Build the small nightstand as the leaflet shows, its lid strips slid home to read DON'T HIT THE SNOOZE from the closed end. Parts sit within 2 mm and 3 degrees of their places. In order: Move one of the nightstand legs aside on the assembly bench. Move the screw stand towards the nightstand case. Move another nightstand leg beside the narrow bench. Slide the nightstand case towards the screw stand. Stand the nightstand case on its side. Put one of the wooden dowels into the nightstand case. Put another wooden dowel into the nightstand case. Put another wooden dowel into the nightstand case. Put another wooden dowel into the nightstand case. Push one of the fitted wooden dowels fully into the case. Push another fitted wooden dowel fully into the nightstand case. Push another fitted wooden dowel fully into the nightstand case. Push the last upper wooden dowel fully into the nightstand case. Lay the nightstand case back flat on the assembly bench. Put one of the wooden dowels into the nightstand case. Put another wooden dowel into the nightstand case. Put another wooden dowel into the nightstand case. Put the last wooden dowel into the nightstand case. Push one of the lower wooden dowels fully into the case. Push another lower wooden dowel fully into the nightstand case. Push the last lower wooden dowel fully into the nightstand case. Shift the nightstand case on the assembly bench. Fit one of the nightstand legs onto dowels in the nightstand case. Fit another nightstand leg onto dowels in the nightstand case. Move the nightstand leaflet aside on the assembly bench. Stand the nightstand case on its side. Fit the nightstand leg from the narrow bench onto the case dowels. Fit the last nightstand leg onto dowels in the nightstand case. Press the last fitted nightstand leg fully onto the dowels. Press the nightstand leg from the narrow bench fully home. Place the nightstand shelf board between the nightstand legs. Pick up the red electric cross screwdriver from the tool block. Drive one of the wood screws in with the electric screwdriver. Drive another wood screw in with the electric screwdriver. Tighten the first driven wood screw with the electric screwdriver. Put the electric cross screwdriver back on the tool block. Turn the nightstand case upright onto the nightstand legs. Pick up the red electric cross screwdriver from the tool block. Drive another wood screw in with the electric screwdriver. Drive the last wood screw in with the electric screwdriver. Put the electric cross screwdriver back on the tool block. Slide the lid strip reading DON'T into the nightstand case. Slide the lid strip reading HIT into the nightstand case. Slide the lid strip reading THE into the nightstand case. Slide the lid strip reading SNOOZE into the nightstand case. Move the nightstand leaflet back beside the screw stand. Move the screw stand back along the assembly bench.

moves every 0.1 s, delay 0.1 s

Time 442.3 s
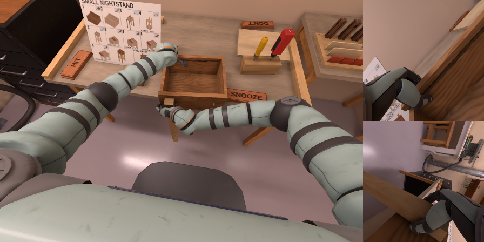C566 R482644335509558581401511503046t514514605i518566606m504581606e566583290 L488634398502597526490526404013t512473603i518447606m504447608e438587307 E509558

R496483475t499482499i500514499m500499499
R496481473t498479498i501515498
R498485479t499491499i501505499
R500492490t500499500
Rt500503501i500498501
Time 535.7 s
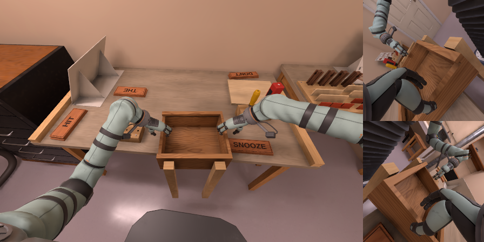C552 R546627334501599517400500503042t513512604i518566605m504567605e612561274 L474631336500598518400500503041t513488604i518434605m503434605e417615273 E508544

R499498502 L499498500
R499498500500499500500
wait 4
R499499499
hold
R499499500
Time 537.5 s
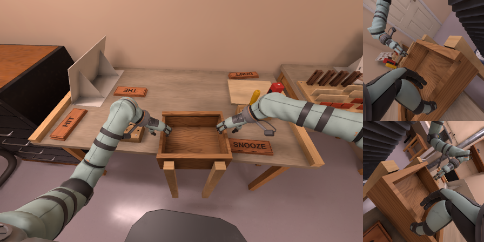C552 R545628335501598518400501501042t513512604i518566605m504567605e611563275 L473633336500598518400499503041t513488604i518434605m503434605e418615273 E508544

R499529504 L499528505500499500500
R500526504 L499525504
R500521503 L500521502
R500515502 L500515501
R500510501 L500510501
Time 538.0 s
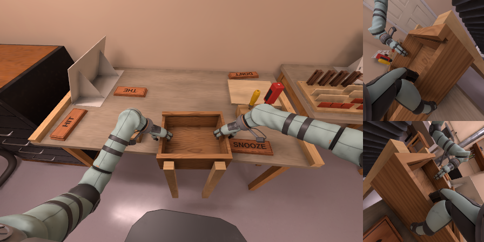C552 R545645338501598517400500501042t513512604i518566605m504567605e605574276 L473649339500598517400500502041t513488604i518434605m503434605e423619269 E508544

R499504500 L500505500
hold
R500499499
hold
Rt500503501i500497500m500497500 Lt500497500i500502500m500503500
R500498499t500505501i500495500m500495500 Lt500495500i500505500m500505500
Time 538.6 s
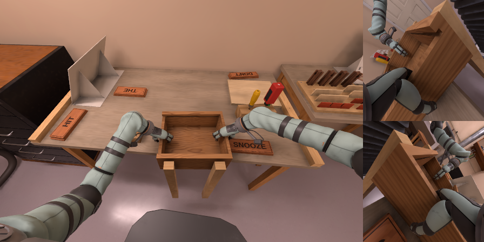C552 R545647339501598518400501501041t513512604i518566605m504566605e604575276 L473652339500598518400500502040t513487604i518434605m503434605e424619269 E508544

Rt500505500i500495500m500495500 Lt500495500
Rt500505500i500495500m500495500 Lt500496500i500504500m500505500
Rt500505500i500495500m500495500 Lt500496500i500504500m500505500
Ri500495500m500495500 Li500504500m500505500
Rt500504500i500495500m500495500 Lt500497500i500504500m500505500
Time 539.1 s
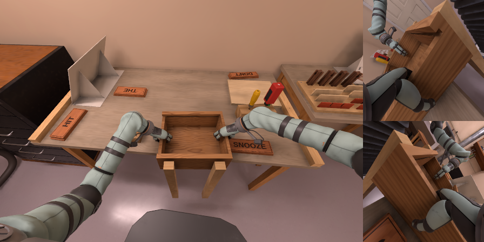C552 R545647339501598518400501501025t513520605i518558605m504558605e604575276 L473652339500598518400500502026t513481604i517441605m504442605e424619269 E508544

Rt500505500i500495500m500495500 Lt500497500i500504500m500505500
Rt500505500i500495500m500495500 Lt500496500i500504500m500505500
Rt500505500i500495500m500495500 Lt500496500i500504500m500505500
Rt500505500i500494500m500495500 Lt500496500i500504500m500505500
Rt499505500i500499500m500500499 Lt500496500i500504500m500501500
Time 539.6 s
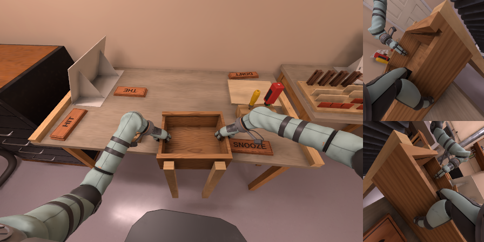C552 R545647339501598518400500501013t513526605i518552606m504552606e604575276 L474652339500598518400500502016t513476604i517447605m504448605e424619269 E508544

Rt499505500m500501499 Lt500496500i500504500m500500499
Rt500508497i500492497m500495498 Lt500496500i500501500
Rt503522490i499480492m500489496 Lt499498500i500499500
Rt505534480i498472486m500484493 Lt501486495i500510496m500506498
Rt506538476i497470484m500484492 Lt503472486i499521490m500511495
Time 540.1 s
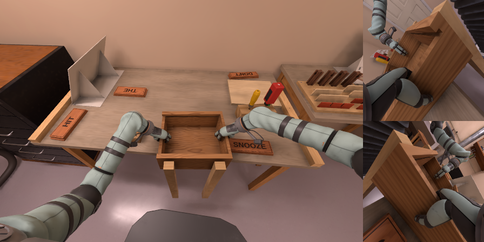C552 R545647339501598518400500501008t513529604i519550606m504551605e604575276 L474652339500598518400500502012t513472605i518448605m503448605e424619268 E508544

Ri497472484 Lt506463477i498528485m501515493
Lt505464478
Lm501515493
hold
hold
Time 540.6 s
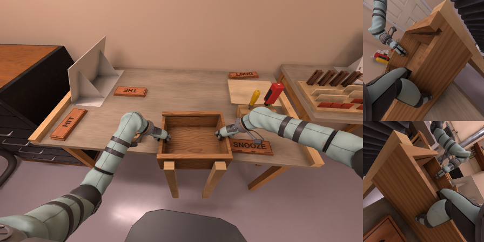C552 R545647338501598518400500501007t512530604i517549605m499550605e604575276 L474652339500598518400500502007t514470604i519450605m506450605e424619268 E508544

R500496494504503500500 L499496500504503500500
R500494489508505499500 L499495501507505500500
R499492485509505499500e515488490 L499493501509505500500
R498492484509505500500e514487491 L499492500510505499500
R498492485510504500500e512491491 L498491499510504499500
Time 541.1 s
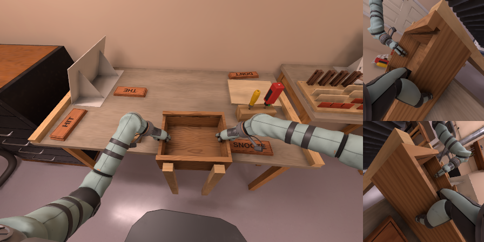C552 R545646335503596528400501507007t511530604i517549605m499550605e609573273 L473651340502596527400500508007t515470604i519450605m507450605e423620266 E508544

R498493486510502499500i499472484m505484492 L498492497511502499500
R498493488510501499500 L498492496511501499500e502506485
R498493489510500499500 L497492494511500499500
R497493489511500499500 L497492493511500499500
R498493489511500500500 L498492493511500499500
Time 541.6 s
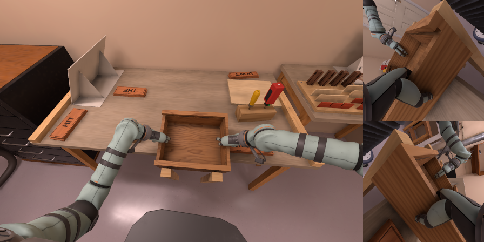C552 R544643330506589545401501510007t512530604i517549605m500550605e614571267 L473648338505589545401500511007t515470604i519450605m507449605e423622258 E508544

R498493489511500500500 L498492492511500499500
R498493490511500499500 L498492492511500499500
R498493490511500499500 L498492492511500499500
R498494490511500499500 L498493492511500499500
R498494489511501499500 L498493491511500498500e505503480
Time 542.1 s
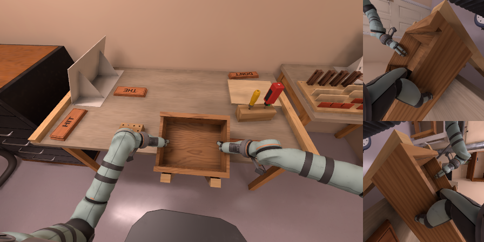C552 R544642325507577563400501510007t513530604i518549605m500550605e618583253 L473646335507577563401499512007t515470604i519450605m507449605e423625245 E508544

R499494489510501499500 L498493492510500498500
L499493494
R500494496502500500500t504538476m504483491 L499494497503500500500t504465478m497516491
hold
Rm502484492
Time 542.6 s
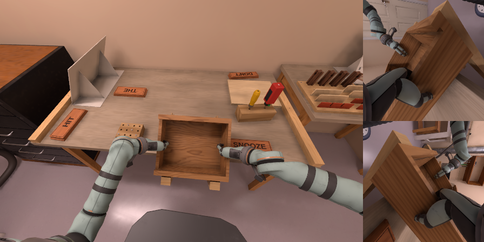C552 R544641323508571570401501510007t513530604i518549605m504550605e618588247 L473645333508571570401500512007t515470604i519450605m507450605e424626240 E508544

Rm499486493 B499500500
Rm497488494 B493502501
B482504502
Rm500485493 B468507504
R497489492 L497489492 B457510505
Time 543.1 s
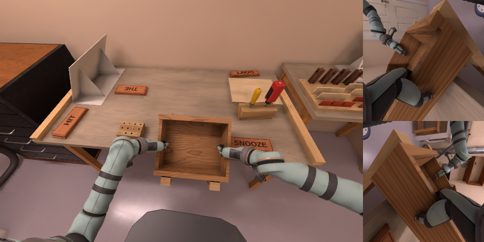C552 R543642321508571570401500510007t514530604i518549605m504550606e617587244 L472645331508572569401499512007t516470604i519450605m508450605e423626236 E508544

B448513506
R498492495 B442514506
B440514507
B441513507
B446512506
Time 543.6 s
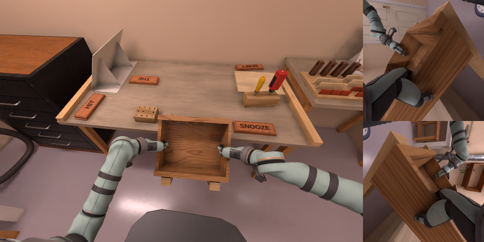C552 R544640323508571570401501510007t514530604i518549605m504550606e620588250 L473644333508571570401500512007t516470604i519450605m507450605e425626243 E508544

B453511505
B462509504
B474506503
L500495501 B487503502
hold
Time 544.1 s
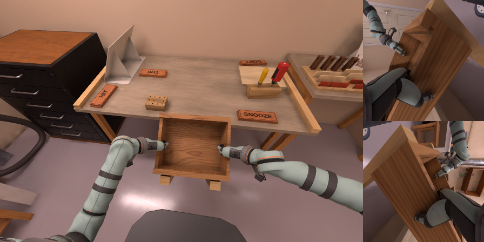C552 R544640324508571570401501510007t514530604i518549605m504550606e619588250 L473644334508571570401500512007t516470604i519450605m508450605e425626243 E508544

hold
hold
hold
hold
hold
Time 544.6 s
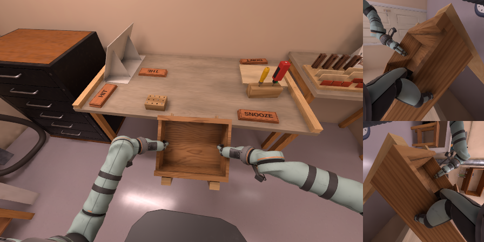C552 R543640322508571570401501510007t514530604i518549605m504550606e618587246 L472644332508571570401499512007t516470604i519450605m508450605e423626239 E508544

hold
hold
hold
R499481497 L499481497500500500500
R499466496 L499466497t504465478i497526486m497517491
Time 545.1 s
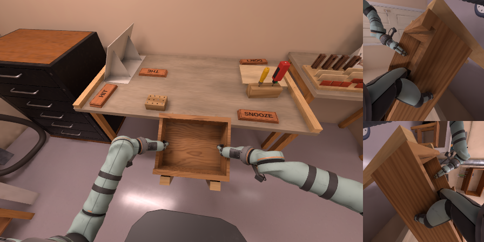C552 R543638322508571570401500510007t514530604i518549605m504550606e619586247 L472642332508572569401499512007t516470604i519450605m508450605e423626240 E508544

R499459496 L500459498e495497516
R499459497 L500458499501501499500m499515492e496497519
R499459497500501500500 L500457500m503511495
R499458497 L500457499
R498458497 L499457498500500500500t502464478m500514493
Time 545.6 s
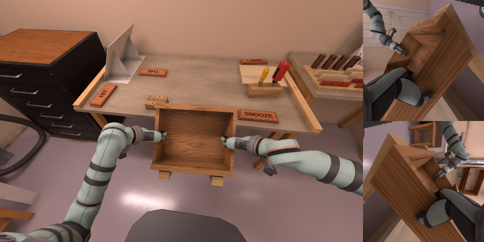C552 R543618322508571570401501511007t514529604i518549605m504550606e623574250 L473623333509571570401499513008t517470604i518450605m504450605e419624250 E508544

R498459496501501500500 L499458498e493491527
R499459496 L500458498e495490528
R499458497 L500458498e492488530
R499459497500501500500 L500459499501501500500
R499459497 L500458499
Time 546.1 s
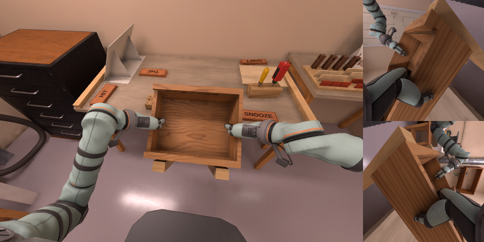C552 R543600322509571570401501512007t514529604i518549605m504549606e625564252 L473604333509571569401499514007t516470604i518451605m503450605e415619262 E508544

R498458497 L500458499500500499500
R498458497 L500458498500500499500e492479532
R498458496501501500500 L500458498e494478531
R499459496 L500458498t501464477m501512493e491473530
R499459497 L500458498e490470529
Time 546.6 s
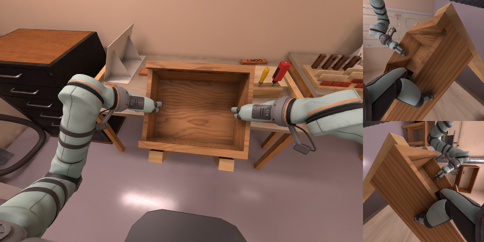C552 R543580321510571570401501513007t514529604i518549605m504549606e626549254 L473584334510571569401499515007t516471604i518451605m503451605e410607279 E508544

R498458497500501500500 L500458498500501500500e491469529
R498459497 L500459498e491467527
R498459497t502539475i498474485m500486492 L500458498
R499458497 L500458498
R499458497501501501500 L500458497501500499500
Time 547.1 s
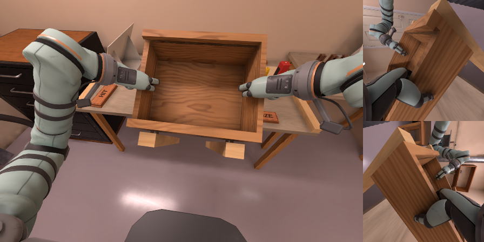C552 R543558321511571569401501514007t514529604i518548605m506549605e624535253 L473562334510572569401499516008t515471604i518451605m502451604e403585295 E508544

R498458498m498488493 L500458498e501469517
R499458499 L500458499e504469517
R499458500 L501459501e503467515
R499459502 L502460502500501500500e503467513
R499461502 L501461502t501463477m502511495e504470511
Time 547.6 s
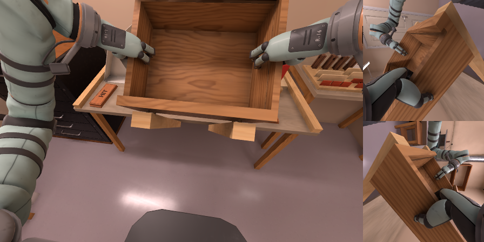C552 R543538322511571570401500515007t514529604i518548605m504549605e622527255 L473542336511571569402499517008t515472604i518452605m502451604e404566303 E508544

R499467501 L501466501e503476508
R499478500 L501478499e503487505
Le502497502
hold
hold
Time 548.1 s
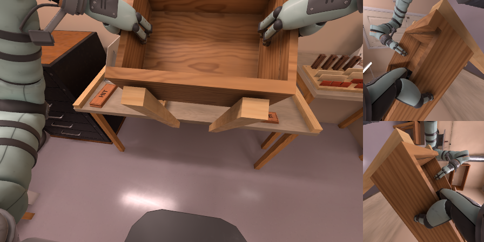C552 R543531323511571570401500515007t514529604i518548605m504549605e620524257 L473534337512571569402499518008t515472604i518452605m503451605e405559305 E508544

R499495498 L500496497
R500495498 L498496496t500462477
hold
L498496497
R501495497
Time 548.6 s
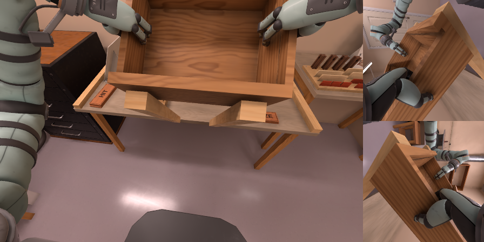C552 R543531323510571570401500515007t514529604i518549605m504549605e620524257 L473535337512571569402499518007t515471604i518451605m503451605e404559305 E508544

Rm500486493
hold
R500494497500501499500
Lt499464478m501513494
R500495496
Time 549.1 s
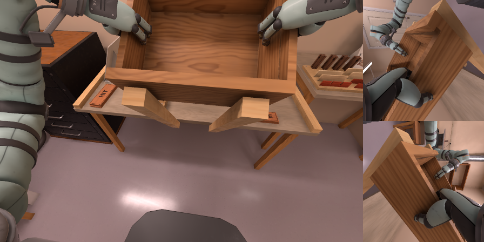C552 R543531324511571569401500516007t514529604i519549605m506550605e620524257 L473535337512571569402499518008t515471604i518451605m503451605e404560305 E508544

hold
L499495496
hold
hold
R502491505 L501491505
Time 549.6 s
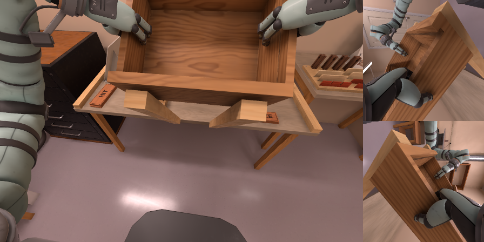C552 R543531323511571569401500516007t514529604i519549605m506550605e620524257 L473535337512571569402499518007t515471604i518451605m503451605e404559305 E508544

R504487512 L503488512
R503489509 L502490509
L500493501501499500500
hold
hold
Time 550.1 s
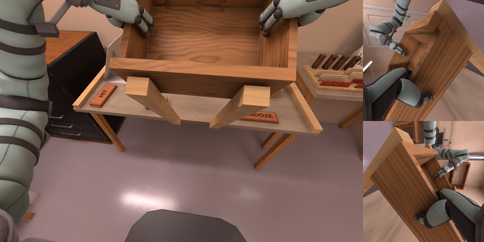C552 R544529328511571569401501516007t514529604i519549605m506550605e618524259 L474533341511571569401499517008t514471604i518451605m503451605e406558306 E508544

hold
L499495496500500500500 B507500500
B520501500
B534501500
B544501500
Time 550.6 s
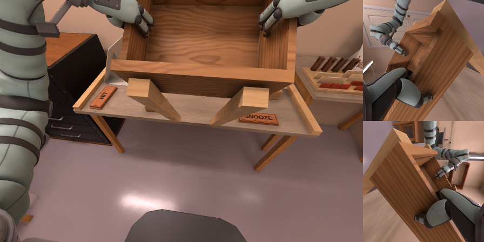C551 R544528329511570570401500516007t514529604i519549605m506550605e618524261 L474532342512571570401499517008t514471604i518451605m503451605e407558308 E508544

B550502500
B552502500
B550502500
B544501500
Lt499464478m501514492 B533501500
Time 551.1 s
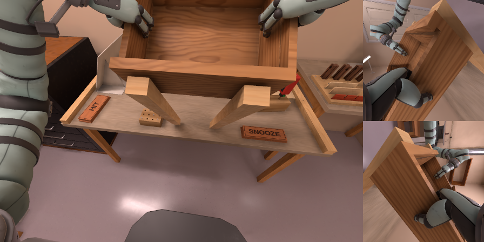C552 R544529328511572569401500516007t514529604i519549605m506550606e618524255 L474533341511572569401499517008t514471604i518451605m503450605e406558302 E508544

R500493490 B520501500
hold
hold
L499493491 B500500500
R500495496 L500495496
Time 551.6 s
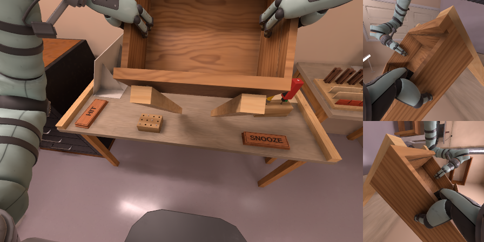C552 R544528327511571570401501516007t514529604i519549605m506550605e619524259 L474532340512571570401499517007t513471604i518451605m503451605e406558307 E508544

R504498512 L504498512
R508498526t503538475 L508498526
R511496532 L512496531
R512494531 L513494530e527503510
R512493528 L513493528
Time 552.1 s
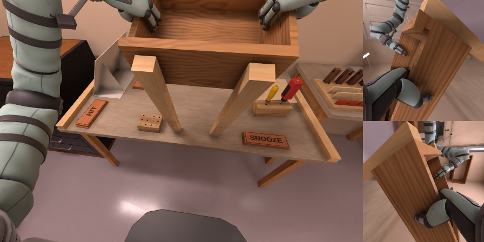C552 R548529339511572569401501516007t514529604i519549605m506550606e617526263 L478533352511572568401499517008t512471604i518451605m503450605e412558308 E508544

R511493527 L513493528
R511493529 L512493528
R511493531 L512494529
R511493531 L512493531
R511493530 L512493530
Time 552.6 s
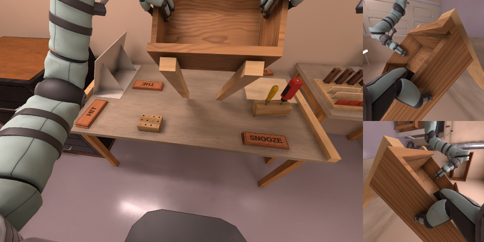C552 R555529358511571569401501515007t514529604i519549605m506549605e611529272 L485533371511572569401499517007t512471604i518451605m503451605e426556313 E508544

R510492529 L512492529
R510491529 L512492529
R508496526 L511496525
R505502521 L508502520
R501502511 L504501510
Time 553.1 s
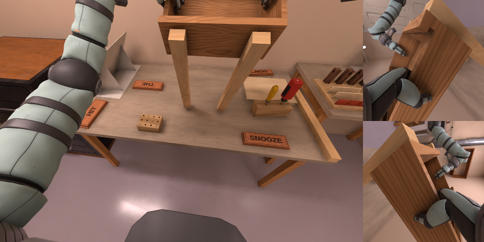C552 R562531378511572569401501516007t514529604i519549605m506549606e598531283 L492535391511572568401499517008t512471604i518451605m503451605e440546314 E508544

R498496501 L501496500
hold
hold
Lt501464478i498526485m501512494
R497492493501500500500
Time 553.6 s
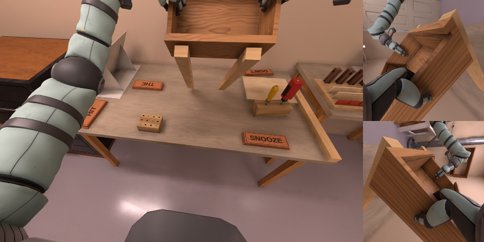C552 R562531379512571569401501516007t514529604i519549605m506549605e597531284 L492536392511572569401499517007t512471604i518451605m503451604e441546314 E508544

hold
R498493495
L499492494
R498493494t504539475i497474486m498485492
L498493494
